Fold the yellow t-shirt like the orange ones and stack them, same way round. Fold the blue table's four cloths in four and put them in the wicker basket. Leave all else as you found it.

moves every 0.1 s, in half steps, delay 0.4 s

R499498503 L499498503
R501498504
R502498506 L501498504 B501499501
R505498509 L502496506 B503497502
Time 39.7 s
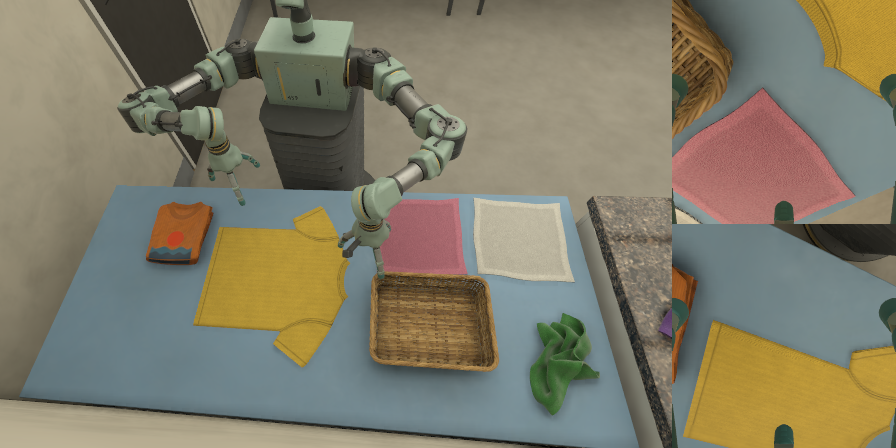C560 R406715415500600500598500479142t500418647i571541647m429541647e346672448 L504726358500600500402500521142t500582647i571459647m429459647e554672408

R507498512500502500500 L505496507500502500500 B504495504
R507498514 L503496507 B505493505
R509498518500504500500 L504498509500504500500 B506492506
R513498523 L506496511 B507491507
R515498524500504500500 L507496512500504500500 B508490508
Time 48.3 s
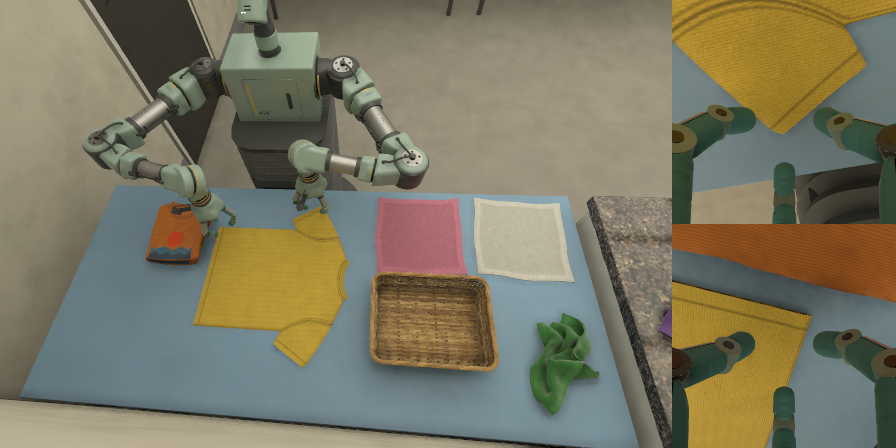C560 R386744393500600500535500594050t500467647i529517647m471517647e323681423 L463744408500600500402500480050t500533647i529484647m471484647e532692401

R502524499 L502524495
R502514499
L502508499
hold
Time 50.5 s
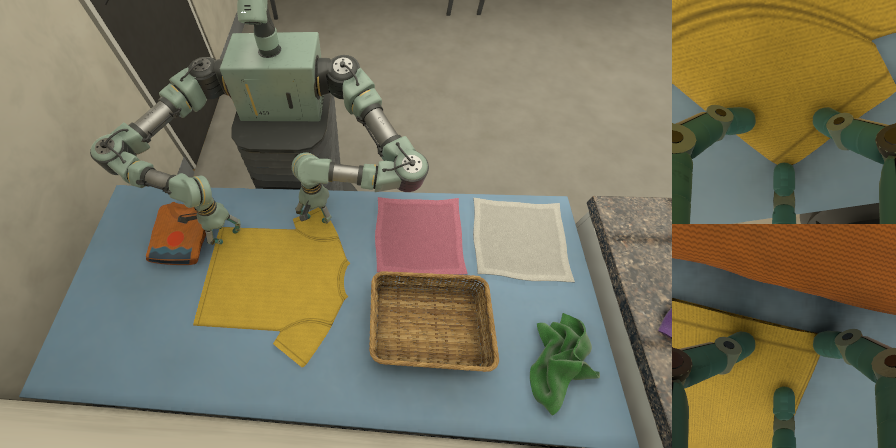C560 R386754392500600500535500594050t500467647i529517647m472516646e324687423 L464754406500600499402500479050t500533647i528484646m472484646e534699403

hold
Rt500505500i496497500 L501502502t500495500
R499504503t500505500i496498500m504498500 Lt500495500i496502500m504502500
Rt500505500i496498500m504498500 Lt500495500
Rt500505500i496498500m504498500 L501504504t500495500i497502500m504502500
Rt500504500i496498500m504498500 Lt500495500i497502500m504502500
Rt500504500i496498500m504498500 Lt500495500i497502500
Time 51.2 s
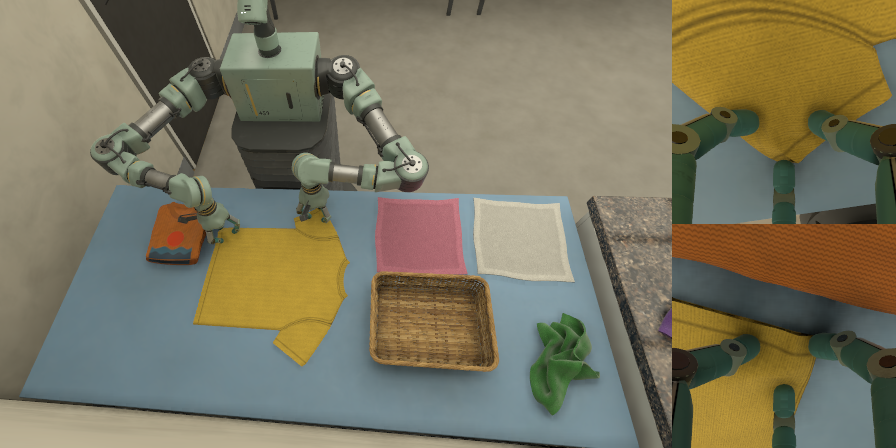C560 R386754392500600500534500594042t500472646i525514646m474515646e324687423 L464754406500600499402500479042t500529646i525486646m475486646e534699403

Rt500504500i496498500m504498500 Lt500496500m503502500
Rt500504500i496498500m504498500 Lt500496500i497502500m503502500
Rt500504500i496498500m504498500 Lt500496501i497501501m503502501
Rt500504500i496498500m504498500 Lt500496501i497501501m503502501
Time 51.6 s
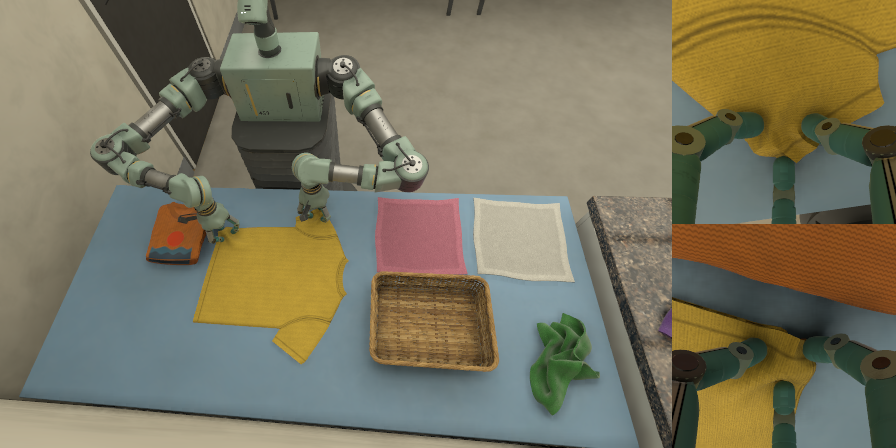C560 R386754392500600500534500594033t500477646i521512646m477513646e324687423 L464754406500600499402500479034t500524646i522487646m478487646e534699403

Rt500504500i496498500m504498500 Lt500496500i497502500m504502500
Rt500504500i496498500m504498500 Lt500494500i496502500m505503500
Rt500504500i497498500m504498500 L501504504t500494500i496502500m505503500
Ri496498500m504498500 Lt500497500i496502500
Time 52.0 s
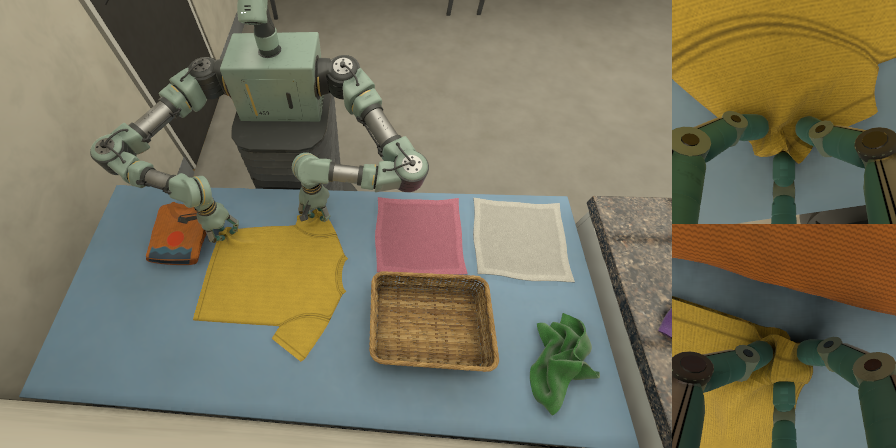C560 R386754392500600500534500594024t500482646i517510646m480511646e324687423 L464754406500600499402500479025t500519646i519489646m482489646e534699403

Rt500504500i496498500m504497500 Lt500501500i496502500m505503500
Ri496498500m500499500 Li496502500
Rt500504500i496497500m499500500 Li496502500m505503500
Rt500504500i496497500 Li496502500m505503500
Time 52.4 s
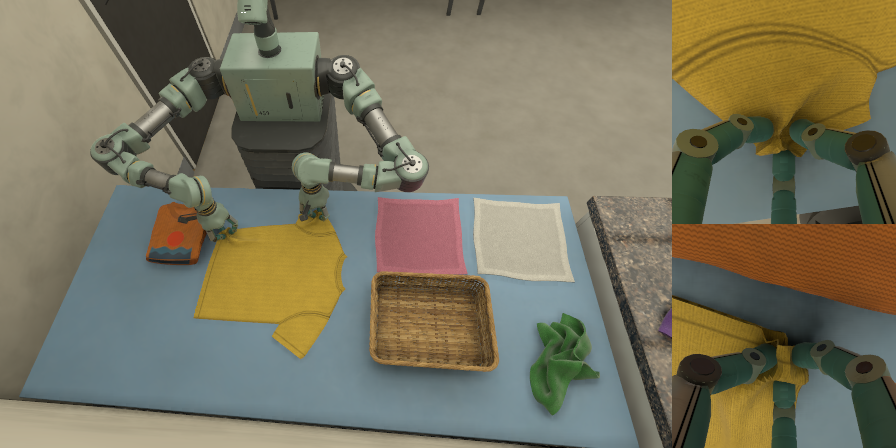C560 R386754392501600500534500594015t500487646i512507646m484510646e324687423 L464754406500600499402500479014t500513647i515491646m487492647e534699403

R499502503t500505500i495496500 Li496502500m505503500
Rt500506497i491494495m510495496 L501504502i495503500m506503500
Rt500519488i476485482m525486485 Li494503499m501500499
R501506502t500529478i465478466m536479471 L501504502t500487494i484508490m516509489
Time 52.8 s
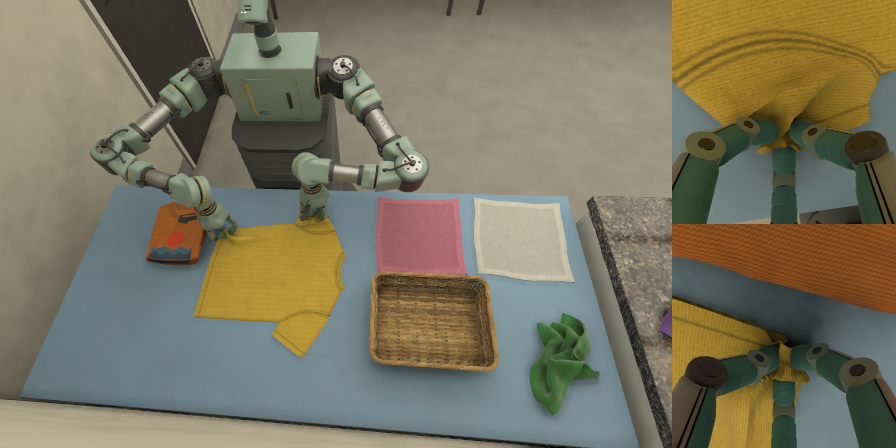C560 R386754392500600500534500594010t500490647i509507647m484509647e324687423 L464754406500600499402500479009t500514647i512493647m491495647e534699403

Rt500531477i463476462m535481469 Lt500474485i471516476m530516474
Rm532482471 L499502503t500467477i463520463m539521461
R499502503i464476463
L501502502m538520462
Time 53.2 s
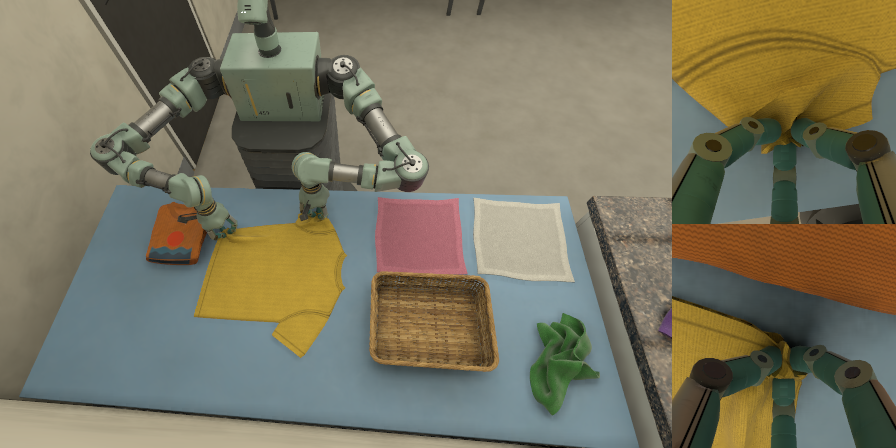C560 R386754392500600500534500594005t500492647i508507647m488506645e324687423 L464754406500600499402500479007t500515647i510495648m493497648e534699403

L501504502
hold
R499504503
hold
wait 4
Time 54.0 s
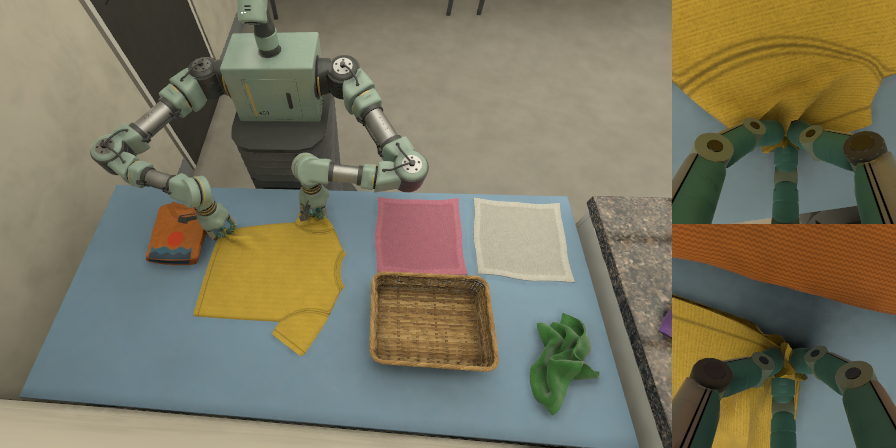C560 R386754392500600500534500594002t500493646i507507647m491505644e324687423 L464754406500600499402500479003t500512646i509497646m493498646e534699403

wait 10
R502500506 L503500507
R504496509 L506498511
R506492515 L508494516
R507490519 L511490519
R511490524 L513490523
R512492526 L514492525
R512494527 L512496527
R512496527 L512498527
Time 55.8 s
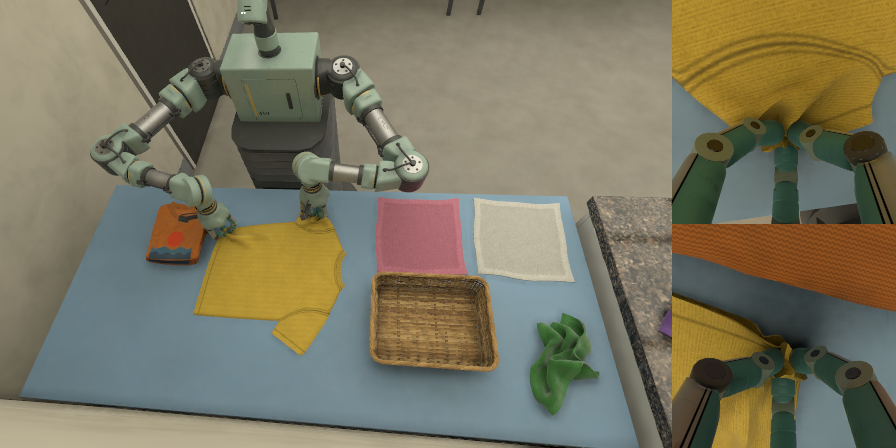C560 R387754393500600500534500594002t500493646i507507647m491505644e324687423 L465754407500600500402500480003t500512646i509497646m493498646e534699403

R515498529 L515498529
R515498529 L515498529
R514500527 L515498529
R512500526 L512498527
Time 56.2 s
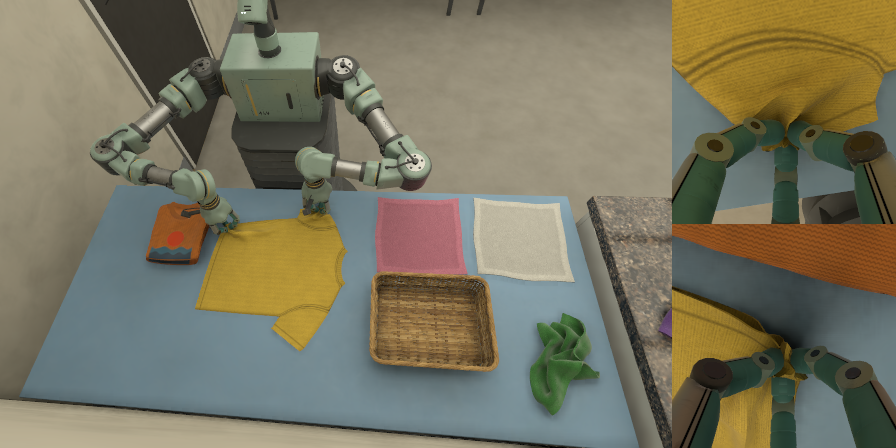C560 R389753396500600500534500594002t500493646i507507647m491505644e324687423 L466753411500600500402500480003t500512646i509497646m493498646e536698404

R510500522 L511498524
R508500521 L510498520
hold
hold
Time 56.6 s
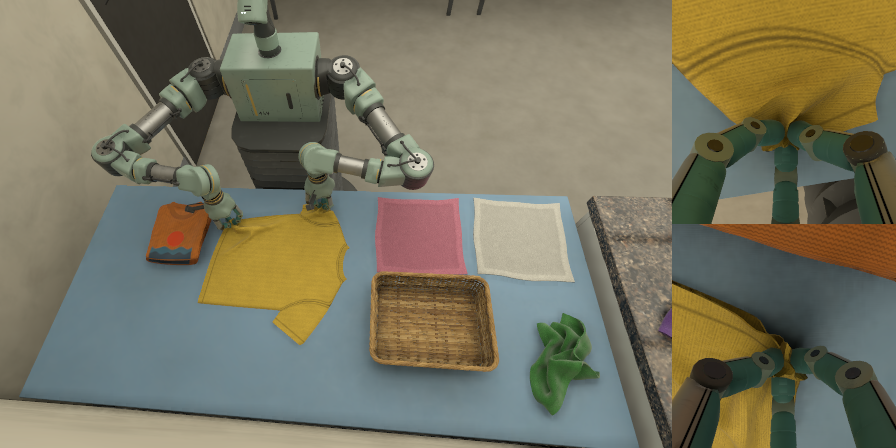C560 R391753400500600500534500594002t500493646i507507647m491505644e324688423 L469753415500600500402500479003t500512646i509497646m493498646e537699405

R501498504
hold
hold
Rt500525481i468478468m528484476
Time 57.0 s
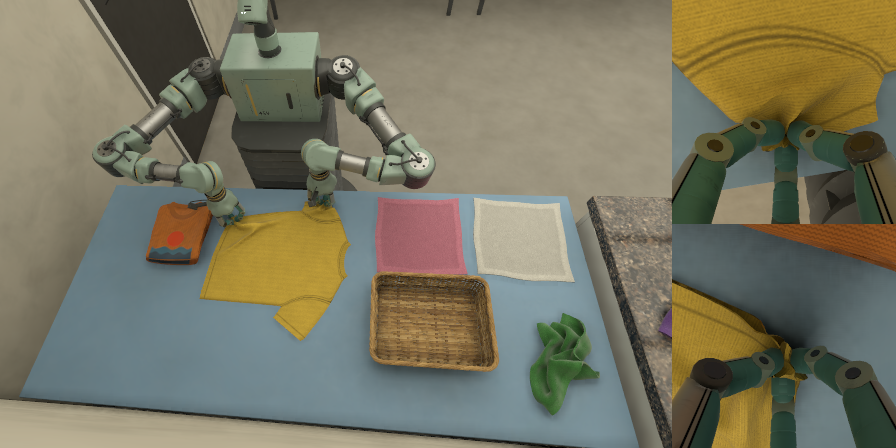C560 R392753403500600500534500594002t500493646i507507647m491505644e325688422 L470753417500600500402500480003t500512646i509497646m493498646e539699406

Rt500507492i486489486m512494490
Rt500485500i510503498m491506501
Rt500478501i519508500m483511503
Rt500477502i522511501m481513504
Rt500487501i516508502
Rt500496500i506503501m495503501
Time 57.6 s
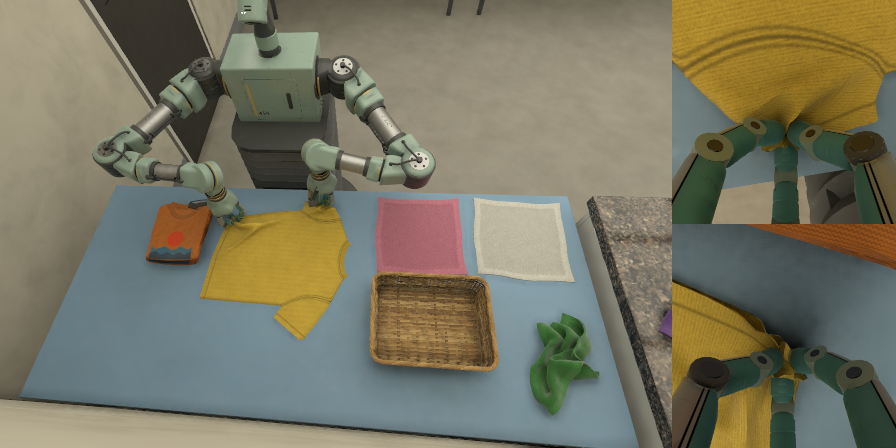C560 R392753403500600500534500594003t500491645i507506646m490504643e325688422 L470753417500600500402500479003t500512646i509497646m493498646e539699406

Ri500500501
Rt500506499i493496498m508495498
Rt500514496i483490493m518490493
Rt500520493i476486488m525486488
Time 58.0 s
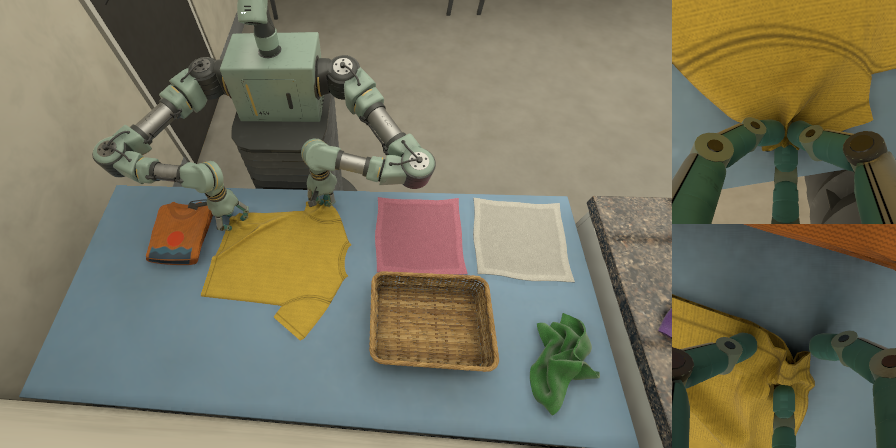C560 R392753403500600500534500594047t500469646i527515646m473516646e325688422 L470753417500600500402500479003t500512646i509497646m493498646e539699406

Rt500496501i505503502m495503502
hold
R501496504t500486505i517510508m482510508
Ri508505503m491505503
R500494504m497502501
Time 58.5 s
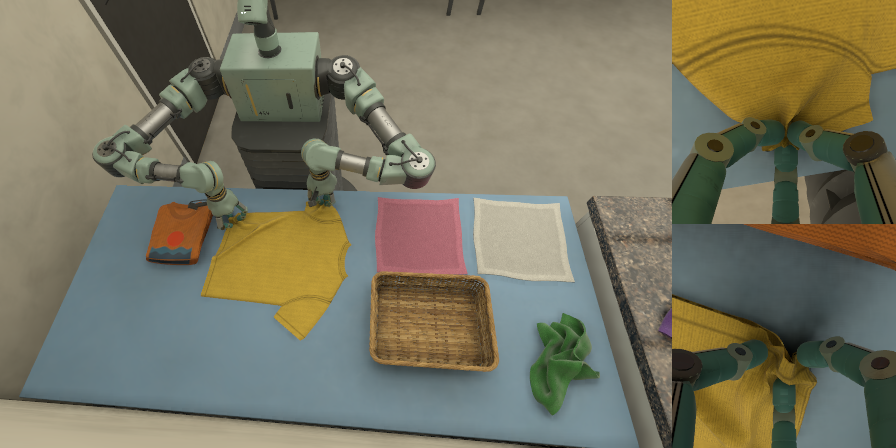C560 R392753403500600500534500594016t500481643i513507641m487507641e325688422 L470753417500600500402500479003t500512646i509497646m493498646e539699406

R500494504
R500492504
R500490506
R500488511
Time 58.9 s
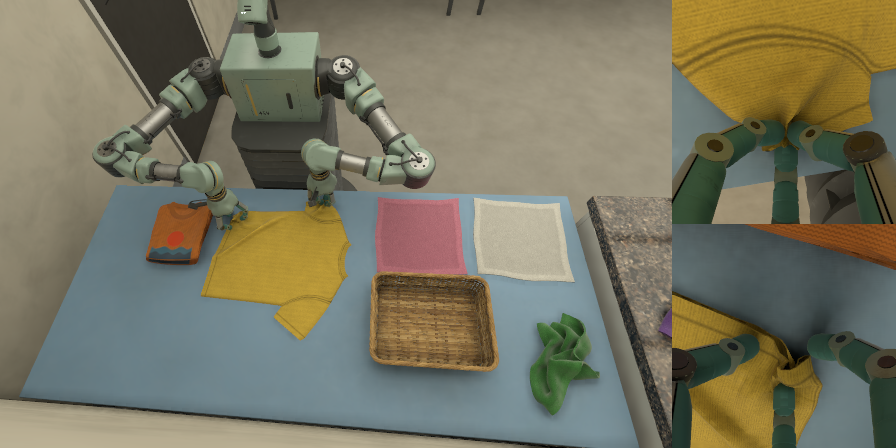C560 R392753403500600500534500594043t500470647i526515647m474515647e325688422 L470753417500600500402500479003t500512646i509497646m493498646e539699406

R499484515
R500482517
R501480519
R501480519
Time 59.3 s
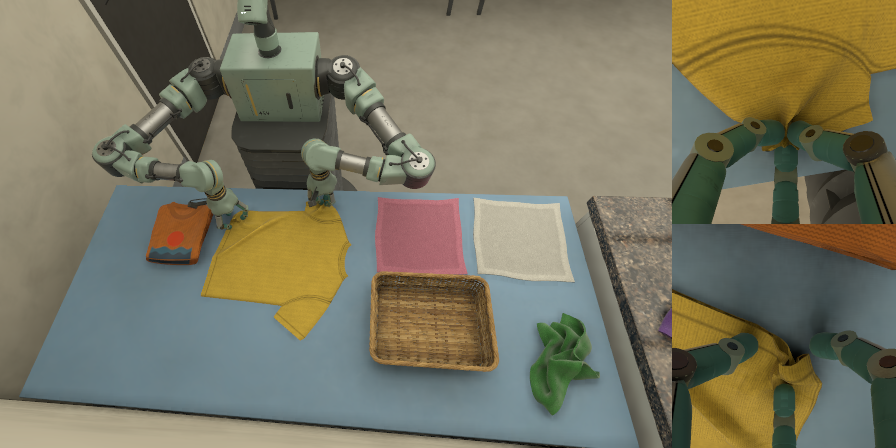C560 R392752404500600500534500594045t500470647i526515647m474515647e325688422 L470753417500600500402500479003t500512646i509497646m493498646e539699406

R501484515
hold
R500494504
hold
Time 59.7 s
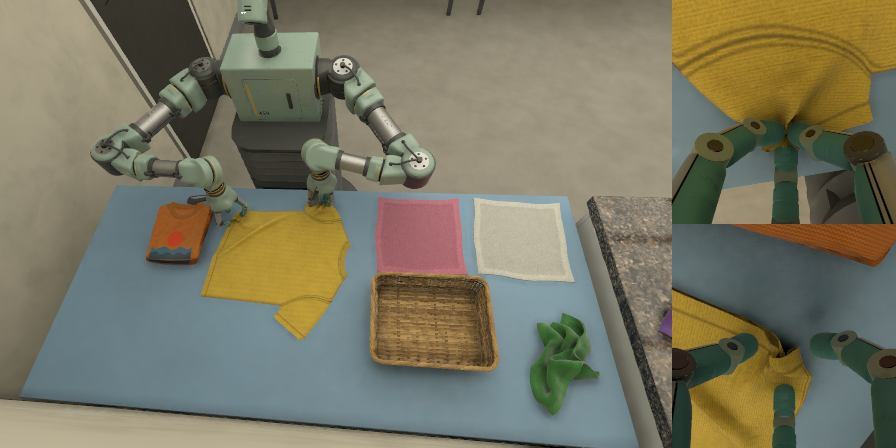C560 R392750406500600500534500594045t500470647i526515647m474515647e324687423 L470753417500600500402500479003t500512646i509497646m493498646e539699406

hold
hold
R503498507500508500500t500505500i495497500m505497500
R506500511500514500500t500506500
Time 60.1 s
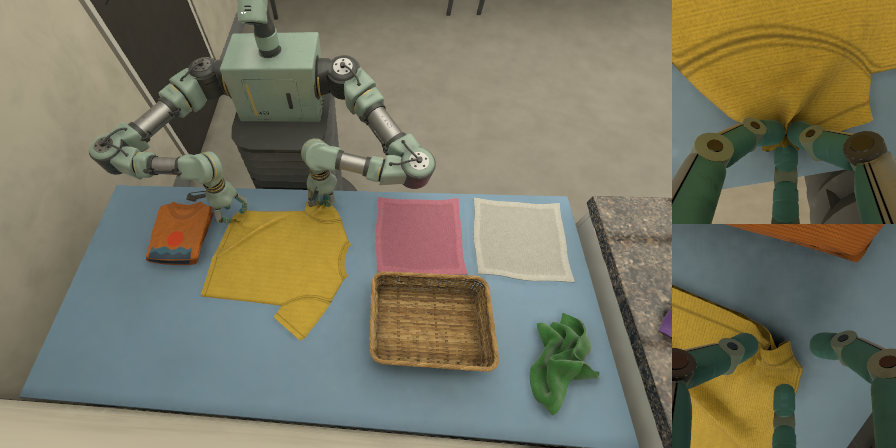C560 R392748408500600500534500594045t500470647i526515647m474515647e324686423 L470753417500600500402500479003t500512646i509497646m493498646e539699406

R508504516500524500500t500506500i495497500m505497500
R511506517500530500500t500502499i497499499m503498499
R509510518500532500500t500509497i488493495m512493495
R507510514500530500500t500501499i498499499m502499499
R506514511500522500500t500508498i490494496m510494496
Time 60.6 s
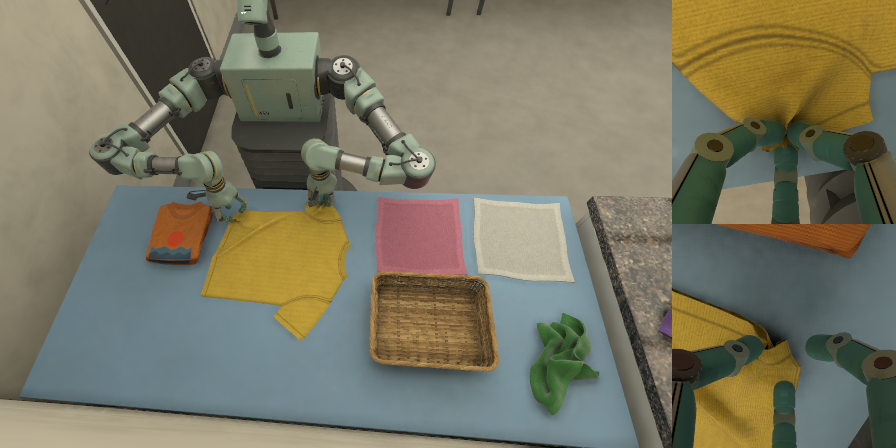C560 R393748408500600500538500592036t500474647i523513647m478513647e324686423 L470753417500600500402500479003t500512646i509497646m493498646e539699406

R505516509500514500500t500497502i503502502m497501502
R502516506500508500500t500498502i503502502m496502502
R501516504
R499510503500504500500t500499500m497502501
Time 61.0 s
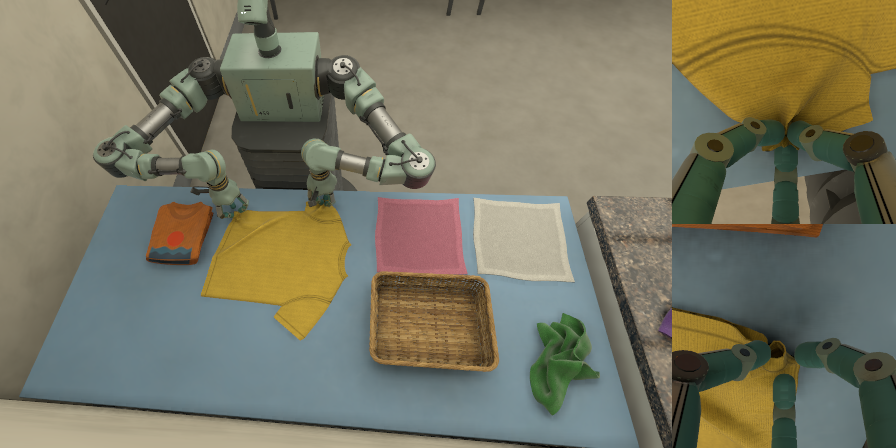C560 R394750411500600500553500585022t500480645i516509645m484509645e325689422 L470753417500600500402500479003t500512646i509497646m493498646e539699406

hold
hold
R501498502
hold
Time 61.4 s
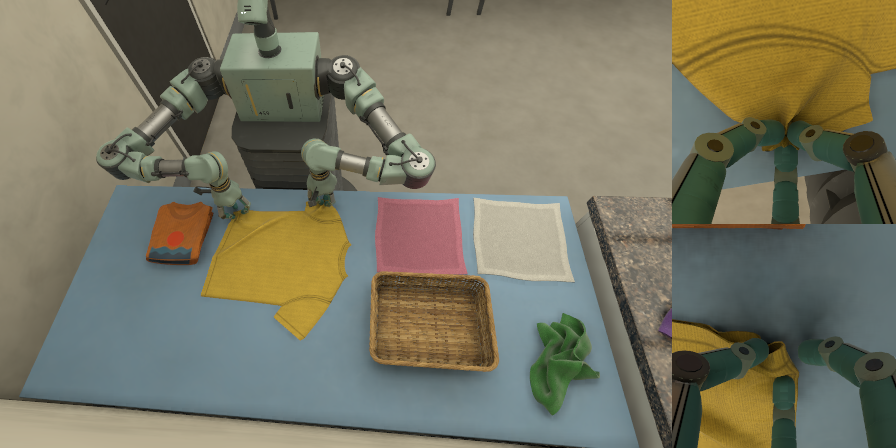C560 R395753411500600500557500582027t500478647i518511646m482511646e325692422 L470753417500600500402500479003t500512646i509497646m493498646e539699406

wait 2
R501500502
R501502502
R501504502
R501504502
R499504503
hold
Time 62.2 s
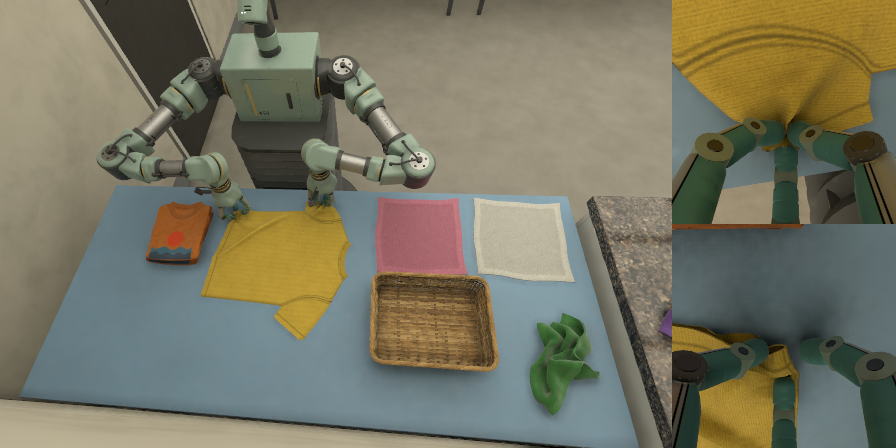C560 R395754411500600500558500581027t500478646i518511647m481511647e325692422 L470753417500600500402500479003t500512646i509497646m493498646e539699406

hold
Rt500499501m499500501
hold
Rm498500501
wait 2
Rt500504500i496497500m504497500
R501502502
Rt500505500i496497500
Rt500504500i495497500m504498500
Rt500504501
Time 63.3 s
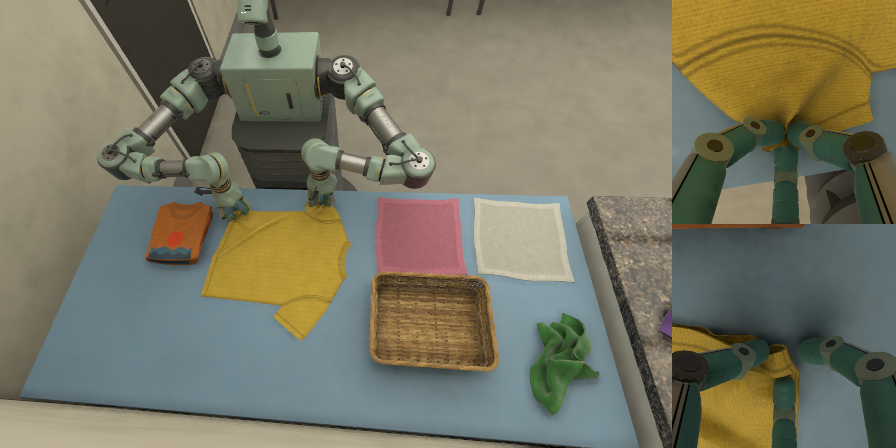C560 R395754411500600500558500581027t500479646i518511647m482511646e325693423 L470753417500600500402500479003t500512646i509497646m493498646e539699406

Rt500504501i495498500m504498501
Rt500504501i495497500
Rt500505500i495497500m504498500
Rt500505500i495497500m505497500
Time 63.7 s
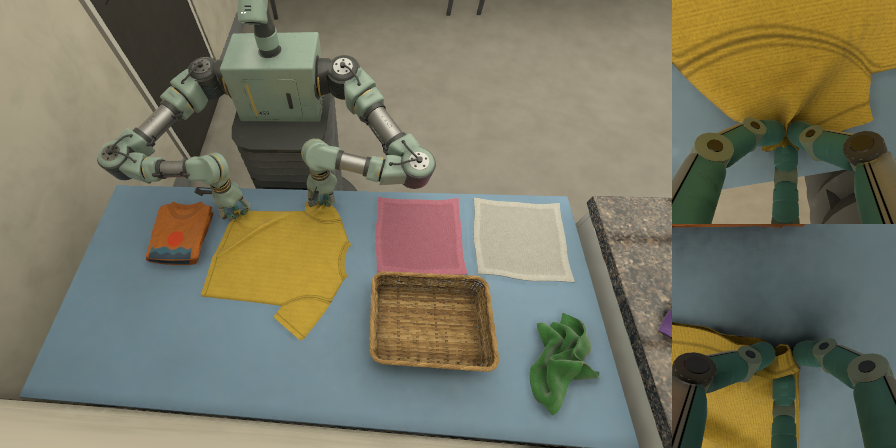C560 R395754411500600500558500581016t500484646i514508647m486508646e325693422 L470753417500600500402500479003t500512646i509497646m493498646e539699406

Rt500505500i494497500m505497500
Rt500502500i493496499m503498500
Rt500501499i492496498m501499499
R497504503t500514492i481489487m517490489
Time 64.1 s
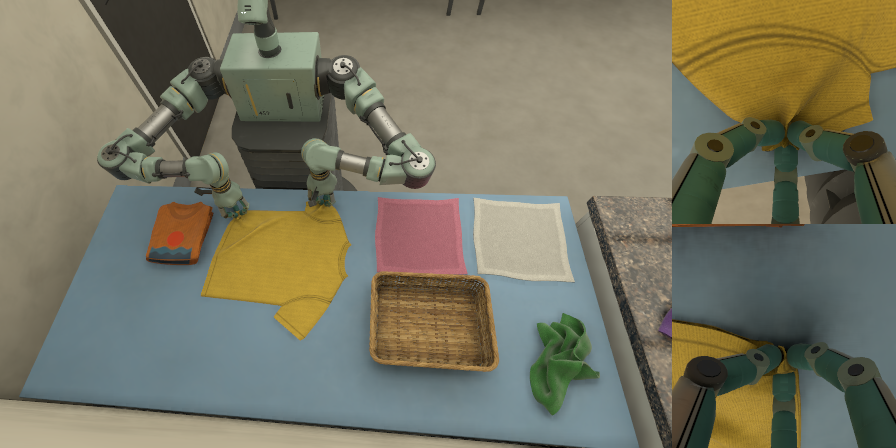C560 R395754411500600500558500581006t500490647i509505647m489506647e326693422 L470753417500600500402500479003t500512646i509497646m493498646e539699406

R497502503t500526483i468482472m531483475
R499502503t500534475i460477458m539478462
hold
hold
R500502504i461477459
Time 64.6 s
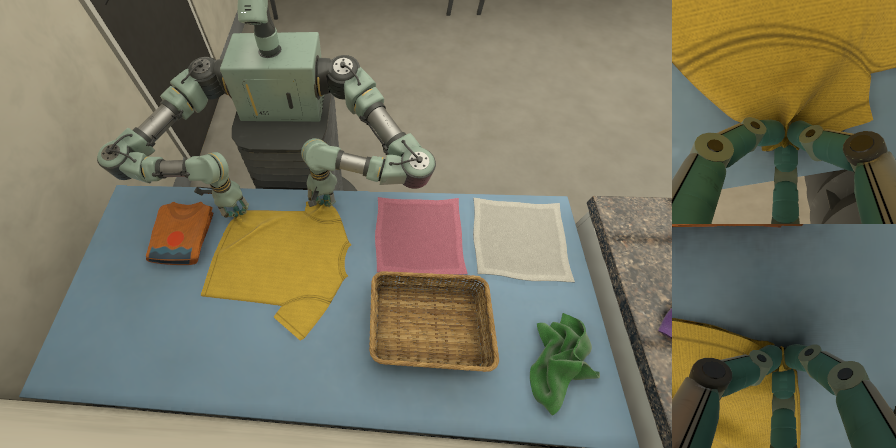C560 R395754411500600500558500581003t500491647i507504649m490505647e325693422 L470753417500600500402500479003t500512646i509497646m493498646e539699406

hold
hold
R499504503
hold
R499502503
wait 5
R494502507 L499498503502500499500
R490502512
R483500517 L499496503504500500500
R481498518 L499496503504500500500
R479496518501498502500 L500494500506500500500
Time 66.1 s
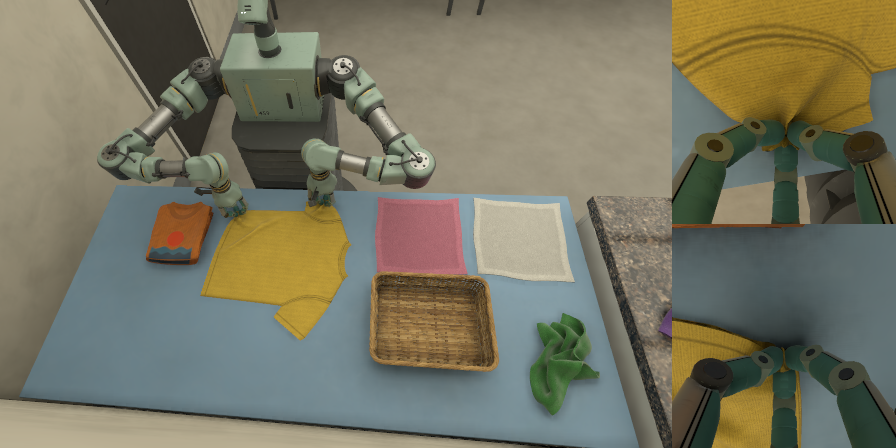C560 R395754411500600500558500581001t500492647i507504648m491505647e325693423 L470753417500600500402500479003t500512646i509497646m493498646e539699406

R478494517 L500494500506500500500
R482490513 L500492500508500499500
R486486509 L500488500508500499500
R491482505503500501500 L499474496508500499500
